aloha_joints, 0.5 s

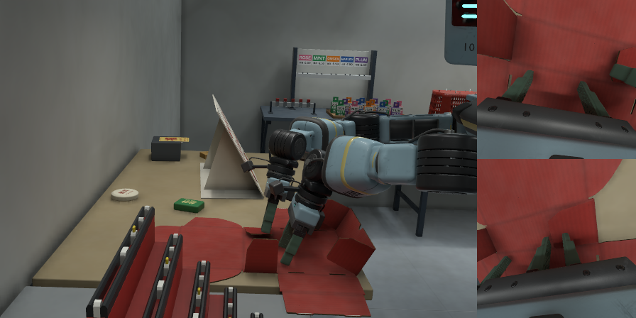R joints 117 18 -86 66 84 -71 50, 674 -65 30, 21 24 -95, 0 -97 -25, 22. L joints 129 12 -109 79 80 -66 71, 635 39 17, 35 0 -94, -1 -100 0, 80. Torso joints 312. Base. Camera 744 1088 484, 0 -97 -24, -100 -1 4
[2.259, 0.213, -1.903, 1.381, 1.389, -1.152, 1.239, 0.73, 2.041, 0.308, -1.501, 1.147, 1.469, -1.233, 0.866, 0.20, 0.312, 0.000, 0.000, 0.000]

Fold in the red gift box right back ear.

[2.236, 0.207, -1.911, 1.362, 1.385, -1.132, 1.228, 0.73, 2.051, 0.296, -1.495, 1.129, 1.472, -1.248, 0.858, 0.23, 0.312, 0.000, 0.000, 0.000]
